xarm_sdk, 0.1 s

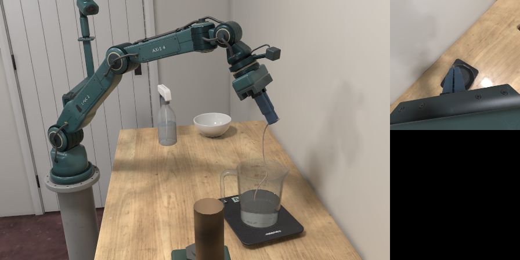R 567 -364 301, 43 -28 -86, -54 -84 0, 1. Camera 314 -1249 641, 7 92 -37, 99 -9 -3
arm.set_servo_cartesian([567.0, -364.1, 300.7, 179.9, -30.5, -32.8])
arm.set_gripper_position(8)

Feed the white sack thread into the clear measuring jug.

arm.set_servo_cartesian([566.7, -364.3, 258.1, 179.9, -25.0, -32.9])
arm.set_gripper_position(0)
